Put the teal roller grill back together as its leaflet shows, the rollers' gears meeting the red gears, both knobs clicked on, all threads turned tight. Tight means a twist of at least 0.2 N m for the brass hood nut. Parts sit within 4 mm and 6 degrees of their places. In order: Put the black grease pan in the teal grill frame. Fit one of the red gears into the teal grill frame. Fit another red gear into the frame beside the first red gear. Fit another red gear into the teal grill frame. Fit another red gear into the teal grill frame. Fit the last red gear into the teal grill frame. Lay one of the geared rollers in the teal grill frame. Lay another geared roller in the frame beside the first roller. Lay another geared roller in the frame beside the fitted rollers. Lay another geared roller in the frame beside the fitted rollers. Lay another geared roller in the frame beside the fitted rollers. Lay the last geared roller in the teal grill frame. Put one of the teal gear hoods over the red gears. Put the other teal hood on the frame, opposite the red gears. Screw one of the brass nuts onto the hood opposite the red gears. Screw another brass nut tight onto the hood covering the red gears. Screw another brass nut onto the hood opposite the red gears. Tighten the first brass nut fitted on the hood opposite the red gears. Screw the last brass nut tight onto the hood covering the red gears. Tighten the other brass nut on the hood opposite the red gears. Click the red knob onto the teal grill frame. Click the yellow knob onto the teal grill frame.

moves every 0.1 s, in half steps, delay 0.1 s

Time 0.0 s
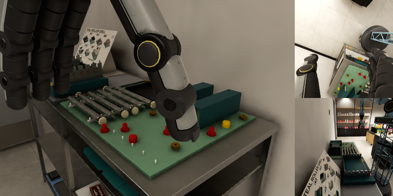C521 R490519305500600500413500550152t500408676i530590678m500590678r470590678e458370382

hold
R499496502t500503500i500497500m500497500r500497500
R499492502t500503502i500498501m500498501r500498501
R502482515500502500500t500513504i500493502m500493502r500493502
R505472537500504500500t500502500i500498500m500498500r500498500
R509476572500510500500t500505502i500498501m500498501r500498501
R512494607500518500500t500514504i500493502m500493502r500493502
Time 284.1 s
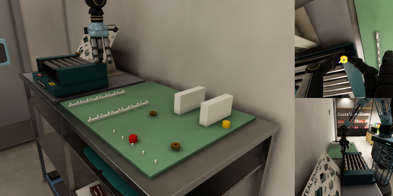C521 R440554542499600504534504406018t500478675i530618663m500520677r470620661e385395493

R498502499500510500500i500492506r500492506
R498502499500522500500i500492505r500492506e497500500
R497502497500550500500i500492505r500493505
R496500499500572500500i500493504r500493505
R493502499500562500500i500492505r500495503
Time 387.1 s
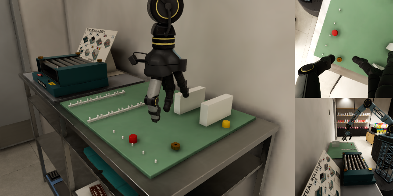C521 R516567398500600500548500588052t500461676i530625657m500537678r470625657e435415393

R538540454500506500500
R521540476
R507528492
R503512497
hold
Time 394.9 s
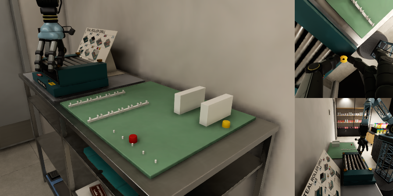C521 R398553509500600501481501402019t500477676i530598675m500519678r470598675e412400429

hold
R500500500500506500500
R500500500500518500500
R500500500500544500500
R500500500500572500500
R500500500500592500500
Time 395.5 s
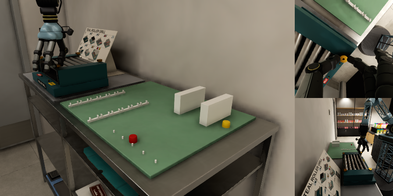C521 R398553509500600501454501411019t500477676i530598675m500519678r470598675e408398431

R500500500500602500500
R499500502500606500500
R499500502498606499500
R499500502498608499500
R500500503500608500500
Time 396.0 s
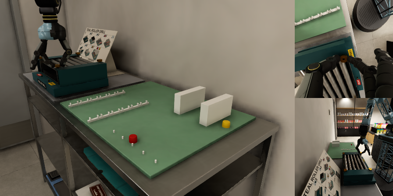C521 R397553509500600500401500485019t500477676i530598675m500519678r470598675e395392438

R500500503500608500500
R500500503500608500500
R500500503500610500500
R500500503501610498500
R502500501501608498500
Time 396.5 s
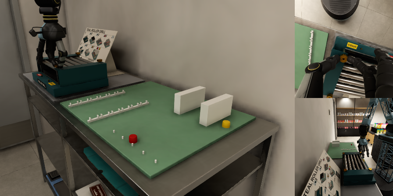C521 R398553509500600500433500574019t500477676i530598675m500519678r470598675e383389444

R502500501500608500500
R502500501500608500500
R502500501500610500500
R502500501500610500500
R502500501500608500500
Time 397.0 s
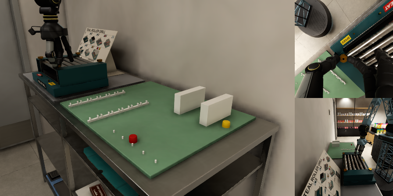C521 R398553509500600500525500597018t500477676i530598675m500519678r470598675e372388450

R502500501500608500500
R502500501500608500500
R502500501500610500500
R501500498500610500500
R501500498498608499500
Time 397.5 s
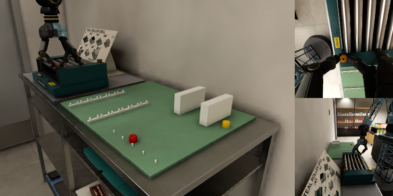C521 R398553509499600500594501533018t500476676i530598675m500519678r470598675e362388455

R500500500498608499500
R500500500500608500500
R498500499500610500500
R498500499500610500500
R498500499498608499500
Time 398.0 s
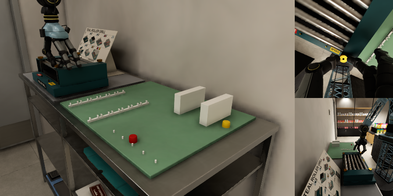C521 R398553509499600500580501440019t500477676i530598675m500519678r470598675e351390461

R498500499498608499500
R498500499500608500500
R497500500500608500500
R497500500500606500500
R497500500498606499500e453518523
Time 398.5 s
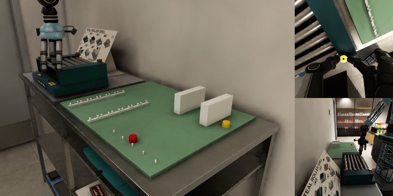C521 R398553509500600501496501400019t500477676i530598675m500519679r470598675e339393467

R497498500498604499500
R499500502500598500500
R497500500500586500500
R499498502500560500500
R499498502500532500500
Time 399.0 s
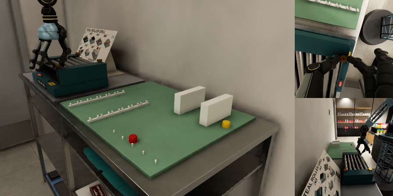C521 R398553509500600501424501435019t500477676i530598675m500519679r470598675e329398473

hold
R499500502500502500500
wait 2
R500498500t500508497m500489496
Rt500503499m500496499
R499498502t500499500m500501500
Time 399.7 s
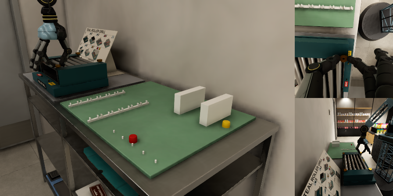C521 R398553509501600501422501437019t500477676i530598675m500520679r470598675e328399473

hold
R498498499500492500500t500499500
R500498497500480500500t500499500m500500499
R501494498500452500500t500497500m500503500
R501492498500424500500t500493500i500509495m500508500r500509495
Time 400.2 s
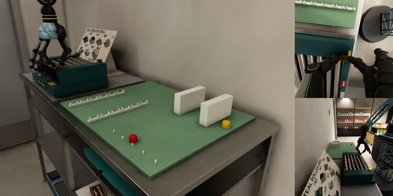C521 R398553509501600501434501425023t500475676i530598675m500521678r470598675e330397471

R501492498500406500500t500492500i500515491m500508500r500515491
R501496498500398500500t500495500i500516490r500515490
R502498501499396502500t500498500i500513490r500513490
R502498501500396500500i500511491r500513490
R503498500500396500500i500510492r500510492
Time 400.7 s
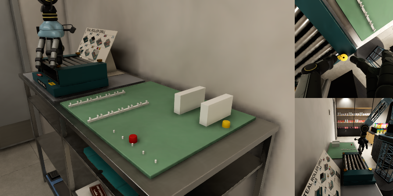C521 R398552509500600500517500401037t500468676i530617663m500529679r470618663e341392464

R501498498500396500500r500507495
R502500501500394500500
R502500501500392500500i500501499
R500500500500390503500
R500500500500390503500
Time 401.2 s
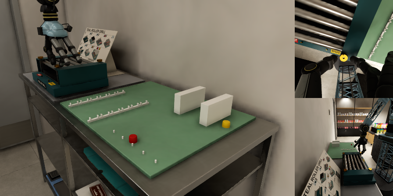C521 R398551509500600500591500458037t500468676i530624658m500529679r470624657e353388458

R502500501500390500500
R502498501500390500500i500502498
R500498500500390500500
R500500500500390500500
R499500502500390500500
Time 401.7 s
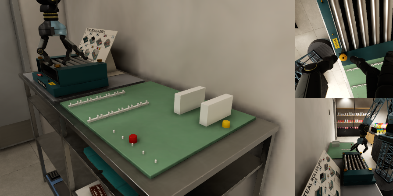C521 R398552509500600500585500553037t500468676i530623659m500529679r470624657e363387453

R499500502499390502500i500503497
R500500500499390502500
R500500500500390503500
R498500499502390501500
R498500499500390500500
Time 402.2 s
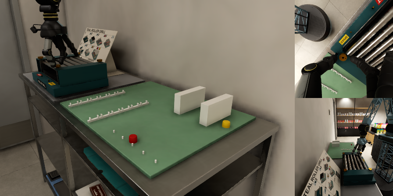C521 R398552510500600500501500600037t500468676i530622659m500529679r470624657e374387448

R498500499500390500500
R500500500499390502500
R500500497499390502500
R500500497500390500500
R498500499500390500500
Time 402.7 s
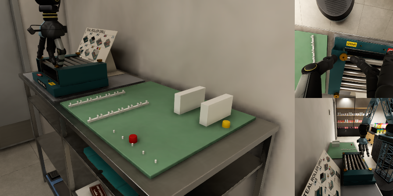C521 R398551509501600500416501555037t500468676i530622659m500529679r470624657e384389442

R500500500500390500500
R501500498499392502500
R501500498499392502500
R501502498500394500500
R501502498502396501500
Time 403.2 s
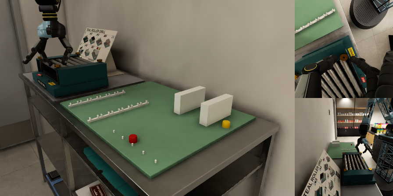C521 R398551509501600500408501461037t500468676i530622659m500529679r470624657e396392436

R501502498502398501500
R501502498500398500500
R500504500500400500500
R500508500499406502500
R500508500499426502500
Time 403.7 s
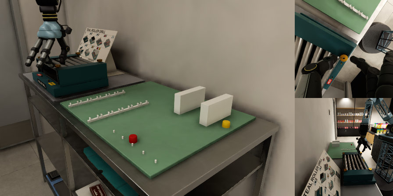C521 R398552509500600500473500404037t500468676i530622659m500529679r470624657e410399430

R501504498500454500500
R499500502501478498500
hold
R500502500
hold
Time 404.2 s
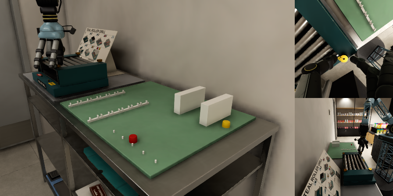C521 R398553509500600501496501400037t500468676i530622659m500529679r470624657e412401429

hold
Rt500504500i500502498m500495500
Rt500506500m500494500
Rm500494500
Rt500506500i500503497m500494500
Rt500506500m500494500
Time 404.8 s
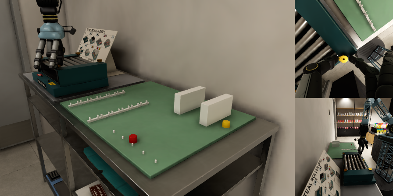C521 R398553509500600501495501400027t500473676i530621660m500524679r470624657e412401429

Rt500506500m500494500
Rt500506500m500499500
Rt500503498i500503497m500493497r500499501
Rt500506497i500499500m500488495r500495505
Rt500509496i500496504m500483493r500493506
R500498500500504500500i500493505r500492506
